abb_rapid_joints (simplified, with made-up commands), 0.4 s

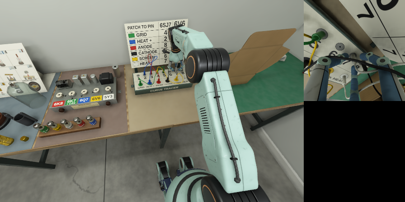R joints 3 50 47 -11 69 76, 661 -87 74, 6 -20 -98, 25 -95 21, 33, tips 0 -25 147, 21 12 147, -21 12 146. Torso joints 205. Base. Head -10 56. Camera 46 198 621, 55 -10 -83, -17 -98 0
MoveAbsJ [3.2,49.5,47.2,-11.4,69.3,75.6], v10, fine, tool0;
g_MoveTo 32.8;
Set_thumb [0.0,-24.6,146.8];
Set_index [21.2,12.0,146.5];
Set_middle [-21.1,12.2,146.5];
Set_torso [204.9];
Set_base [0.0,0.0,0.0];
Set_head [-10.0,56.0];

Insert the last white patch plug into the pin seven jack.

MoveAbsJ [3.3,45.6,46.8,-11.1,73.5,74.7], v150, fine, tool0;
g_MoveTo 33.3;
Set_thumb [0.0,-24.4,147.0];
Set_index [21.2,12.5,146.8];
Set_middle [-21.5,12.3,146.8];
Set_base [0.0,-0.1,0.0];
